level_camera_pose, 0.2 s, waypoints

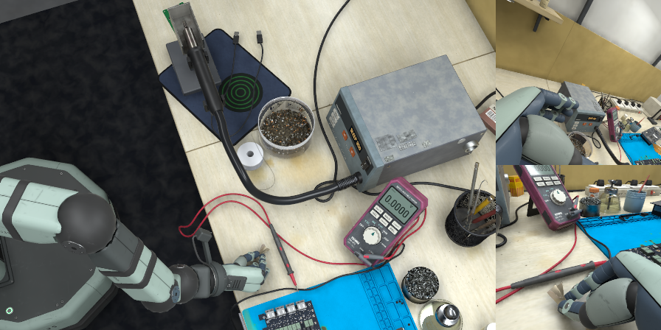R -11 1344 364, 30 70 64, 91 0 -43, 0, tips 14 32 105, 14 44 106, 6 36 60, -8 34 53. L -209 973 841, 25 23 -94, -95 -14 -29, 81, tips 13 10 103, 18 -89 104, 3 -89 105, -11 -90 102. Camera 1355, -2 92 39, 100 3 0
R497836341530570564591500457000t500500500i500500500m500500500r500500500 L448743460525523406405486471081t500500500i500500500m500500500r500500500

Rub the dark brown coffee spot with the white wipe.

R497836339530571564591500458000t499502499i500497499
